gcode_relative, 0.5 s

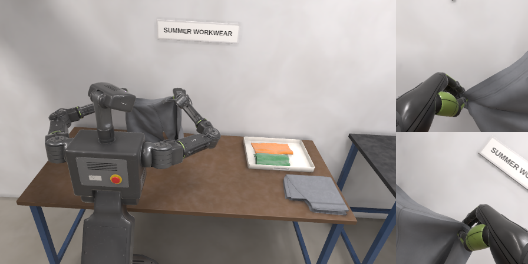R 712 -220 367, 63 14 -76, 74 17 65, 0, tips 15 46 120, 16 61 125, 3 58 124, -13 54 121, -28 56 109. L 725 93 342, 64 -3 -77, -77 2 -64, 0, tips 20 -50 120, 22 -60 127, 4 -50 123, -12 -50 121, -27 -52 110. Base. Camera -960 -372 1154, 85 0 -52, 3 -100 5

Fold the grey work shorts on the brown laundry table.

T1 G91 G1 X-4.7 Y4.1 Z3.3 A0.1 B0.1 C0.0 S0.0
T2 G91 G1 X-4.6 Y4.2 Z2.6 A-0.1 B-0.1 C0.0 S0.0
M100 (base) -71.0 64.4 -0.1
